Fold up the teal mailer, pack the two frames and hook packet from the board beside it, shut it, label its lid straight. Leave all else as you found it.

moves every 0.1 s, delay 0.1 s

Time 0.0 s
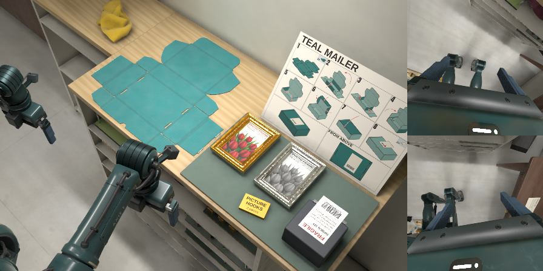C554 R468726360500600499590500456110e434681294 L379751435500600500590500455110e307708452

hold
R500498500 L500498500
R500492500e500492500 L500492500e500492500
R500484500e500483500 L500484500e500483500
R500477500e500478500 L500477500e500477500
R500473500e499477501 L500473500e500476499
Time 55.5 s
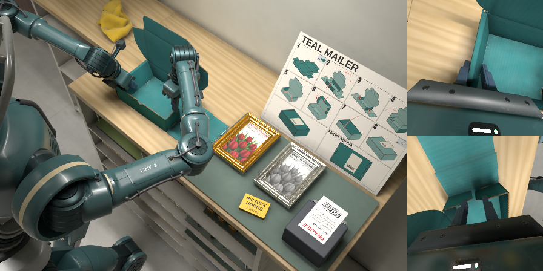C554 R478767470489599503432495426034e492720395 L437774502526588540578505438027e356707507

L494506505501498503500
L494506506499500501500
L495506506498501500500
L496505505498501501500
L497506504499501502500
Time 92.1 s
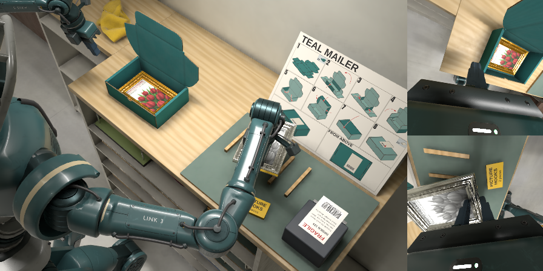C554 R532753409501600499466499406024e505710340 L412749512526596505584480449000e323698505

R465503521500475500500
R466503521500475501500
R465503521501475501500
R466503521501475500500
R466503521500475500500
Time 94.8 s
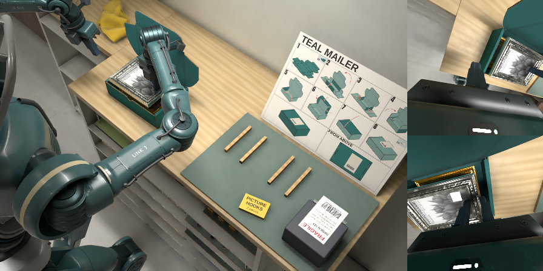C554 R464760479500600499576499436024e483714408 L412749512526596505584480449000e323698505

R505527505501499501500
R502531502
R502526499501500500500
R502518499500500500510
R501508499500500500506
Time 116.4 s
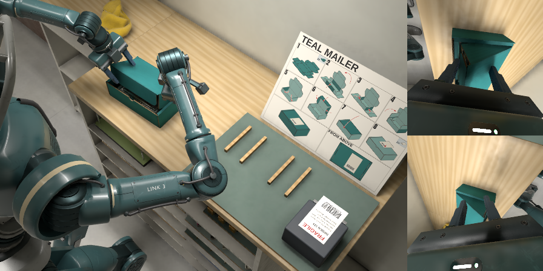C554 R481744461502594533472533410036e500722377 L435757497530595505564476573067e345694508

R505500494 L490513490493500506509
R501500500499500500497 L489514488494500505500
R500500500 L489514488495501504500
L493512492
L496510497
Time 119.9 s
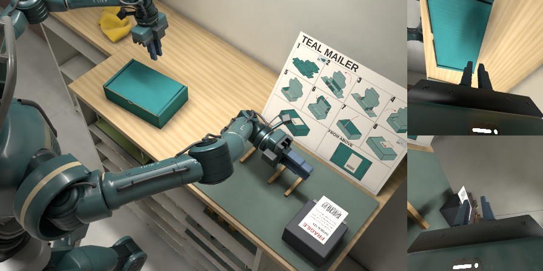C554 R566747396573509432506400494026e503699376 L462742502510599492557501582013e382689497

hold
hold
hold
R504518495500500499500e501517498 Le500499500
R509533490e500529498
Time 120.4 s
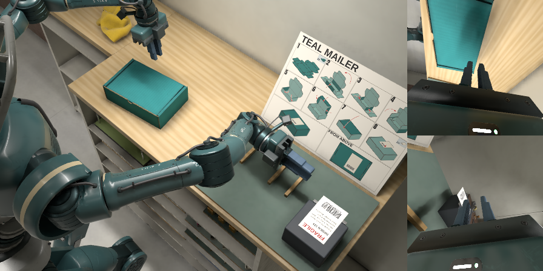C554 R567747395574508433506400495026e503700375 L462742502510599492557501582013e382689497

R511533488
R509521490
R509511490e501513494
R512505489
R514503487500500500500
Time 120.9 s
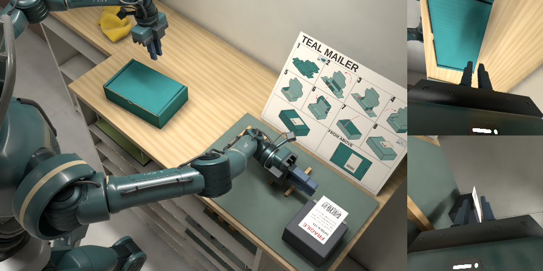C554 R571760390574507433505400495026e503711374 L461742502510599492557501582013e382689497

R514501487
R509500492
R503500497
hold
R499500500500500500493
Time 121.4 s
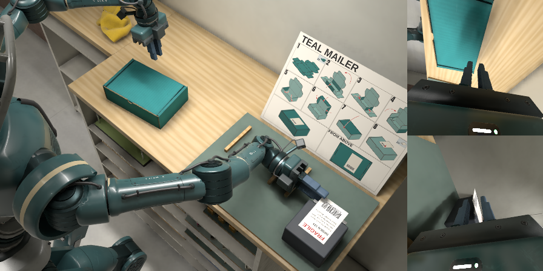C554 R577761385573507432505400495026e504712371 L462742502510599492557501582013e382689497

hold
R500500500500500500493
hold
R500500501500500500495
hold
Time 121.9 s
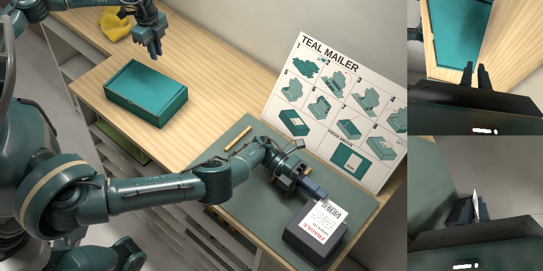C554 R577761385573507432505400495014e504712371 L462742502510599492557501582013e382689497

R500500500500500500497
hold
hold
hold
hold
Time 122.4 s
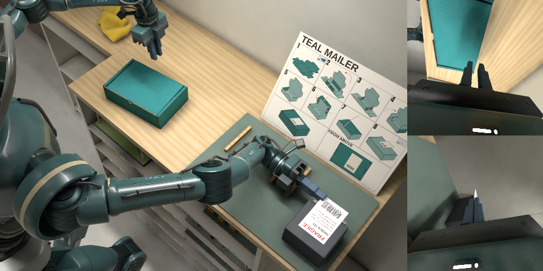C554 R577761385574507433505400495000e504712371 L462742502510599492557501582013e382689497

hold
R500500499
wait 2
R500494498504500496500
R499488497507501493500
R497483496508501492500
R496480495508501493500
R496476495507500494500
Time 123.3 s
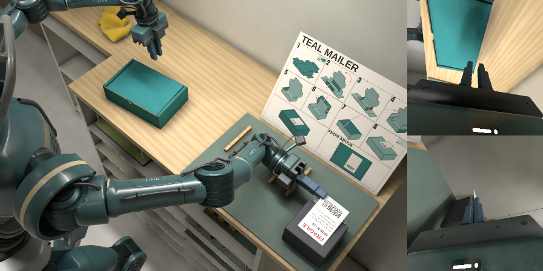C554 R576755384574506433496401486000e505710368 L462742502510599492557501582013e382689497

R495473494505501495500
R494469494504501496500e503480483
R492469497503499498500e501478483
R482480515504490500500e500480484
R472493536504481501500
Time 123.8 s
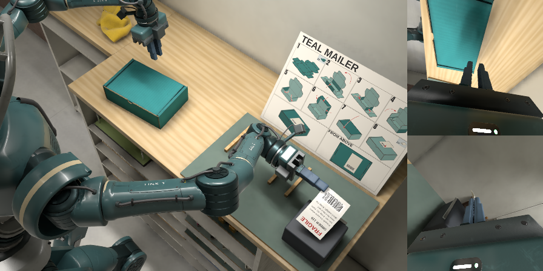C554 R572740382575508435489403476000e506700359 L461742502510599492557501582013e382688497

R467498546505477502500
R467499547505477503500
R467500548505476503500e500494500
R467500548505476502500e500494503
R466501547506476502500e499493506
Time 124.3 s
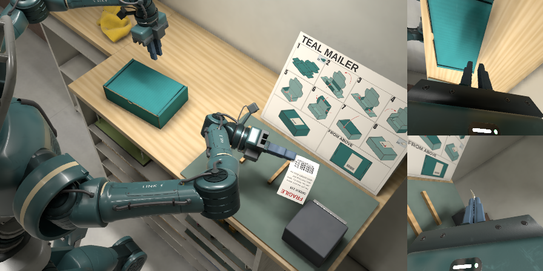C554 R554739407595516473506406466000e506695355 L462742502510599492558501582013e382689497

R466501546505476502500
R465499545505476503500
R463499543505476503500
R462501540505477502500e500497505
R462501538505476502500e500499503
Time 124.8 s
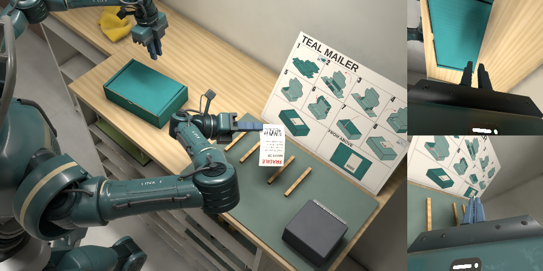C554 R534739430596521518527411464000e506693357 L461742502510599492557501582013e382689497

R465501532505476501500e501506495
R469502525504476499500e502512486
R472502522503475498500e501514482
R475501519502476497500e501511479
R475500518502476496500
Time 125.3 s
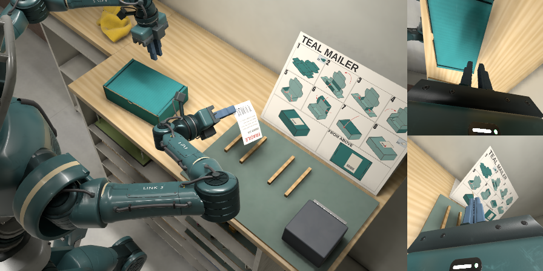C554 R516739446578518560541413473000e506696354 L462742502510599492557501582013e382689497

R475501517503476496500e499510482
R474502517503475496500e499513479
R474502516502475496500e498510483
R473501515502475496500e499505486
R472501515503476497500e499503491 Le501500500
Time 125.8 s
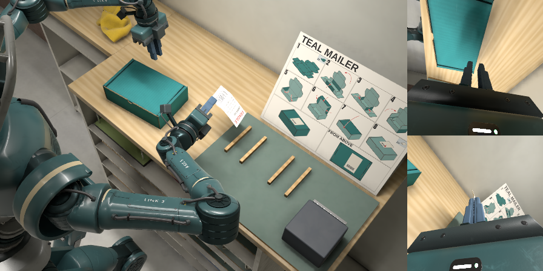C554 R502740454545510589543411488000e506701345 L462742502510599492557501582013e382689497

R472501514503476497500
R471502514502475497500
R471501513502475496500
R470501513503475496500e500509503
R471501512503476497500e501507508
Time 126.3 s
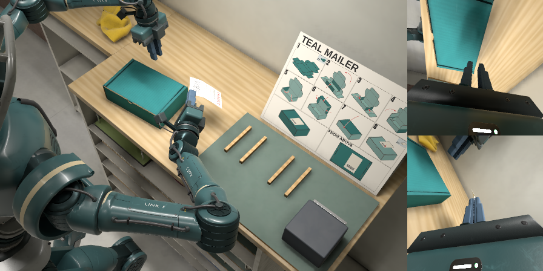C554 R487740462502503600540408502000e505705342 L462742502510599492557501582013e382689497

R471501513502477497500e502503515 Le500501500
R470501513502477496500e502495525
R469501513503476496500
R469502513503475496500
R469502513502475496500
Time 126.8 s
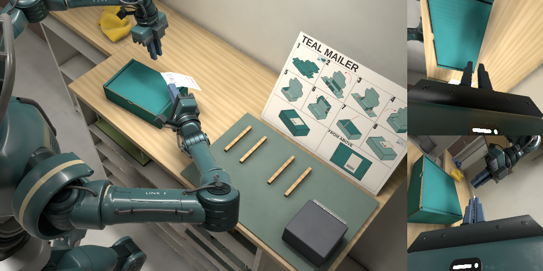C554 R471741468460499592530406513000e506704352 L461742502510599492557501582013e382688497

R469501512502475496500
R469500512502475497500
R470501512502476497500
R473501511502478497500
R482500507502485498500
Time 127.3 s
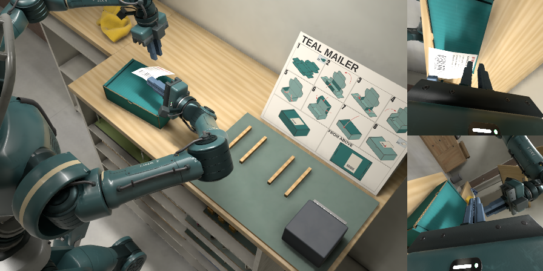C554 R455742475424500565517403519000e503697377 L462742502510599492557501582013e382689497

R492500503501494499500
R498500501500499499500
hold
R500500501500500500500
hold
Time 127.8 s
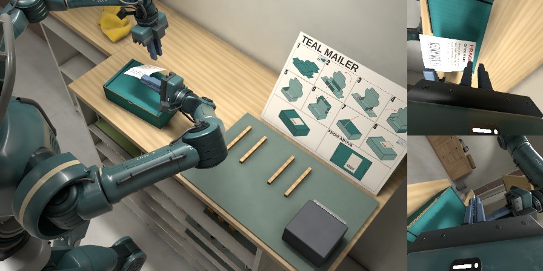C554 R452742476418501557513403520000e500696385 L462742502510599492557501582013e382689497

R500502500
R501514501
R501529501500499501500 L500502499
R500532500498499503500 L497519494
R499526498496500504500 L492538487
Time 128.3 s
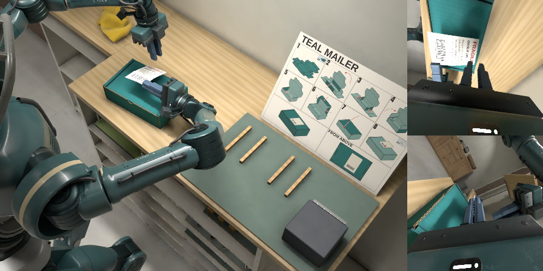C554 R452750477417500556514403520000e499701387 L462743502510599492557500582013e382689497

R497521496493500505500 L491544485
R496519494491500505500 L493538489499499499500
R497512496494500504500 L496529494
R498505498 L498521498500500500500
L500511499
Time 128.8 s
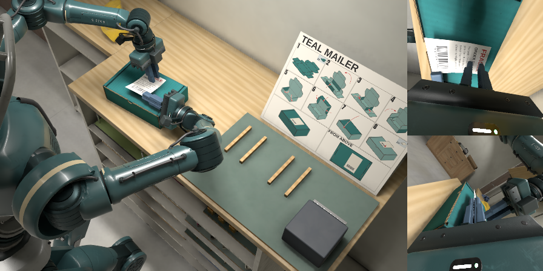C554 R451759475417499556522407531000e498707389 L458763496511599492557501582013e378697500

hold
hold
R500500500500500500512
hold
hold
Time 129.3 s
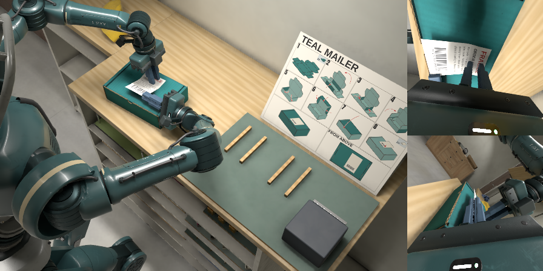C554 R450759475418499557522407530006e498708389 L458764496511599492557500582013e378698500

hold
R500501499
R496500490502500498500
R491497480505500496500
R490488473506500496500
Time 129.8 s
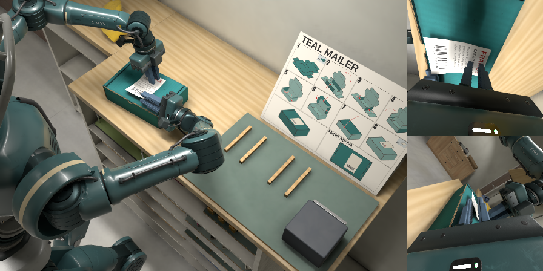C554 R449759472418500557520406528013e498707388 L458764496511599492557500582013e378698500

R491478470505500497538
R495470469504500497500 L500497499
R499465470504500498500 L499491497
R506462474 L491490487
R512463480 L483496477
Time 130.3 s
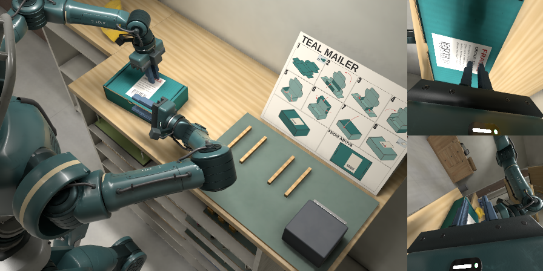C554 R446744456418499557515403520036e504697371 L458761495511599492557500582013e378697500

R510474489 L486505481
R505488495 L495510492
L499510498
L500507499
hold
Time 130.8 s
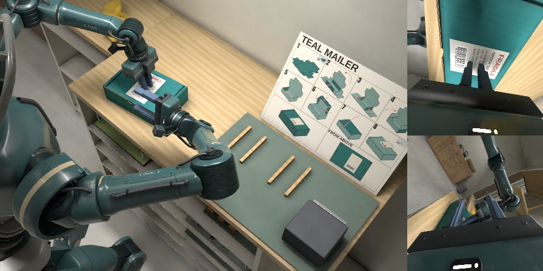C554 R450735451418499557515403520051e505688362 L453764489511599492557500582013e374697502

hold
L499497499
R500500501500500499500 L498491497
L491491487
L484496477
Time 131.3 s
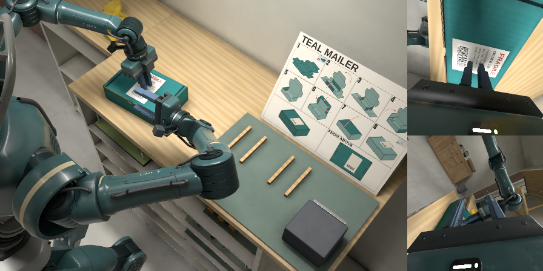C554 R450735452418500557514403520051e505688362 L452762487511599492557501582013e374696502

L486505481
L494510491
L499511497
L500507500
hold
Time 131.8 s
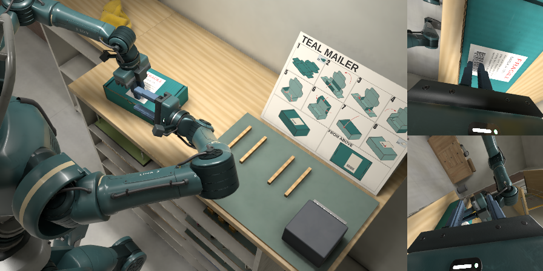C554 R450735452418500557514403520051e505688362 L448764481511599492557500582013e371696503

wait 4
R501500501
hold
hold
hold
L499485501
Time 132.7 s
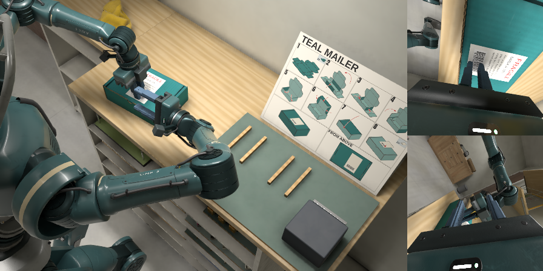C554 R450735452418500557514403520051e505688362 L448764481511599492557500582013e371696503

L496467503500500500540
L486461509500500500540e482479503
L475468515500500500540e471483506
L467472520500500500533e463487507
L463473523e459489506
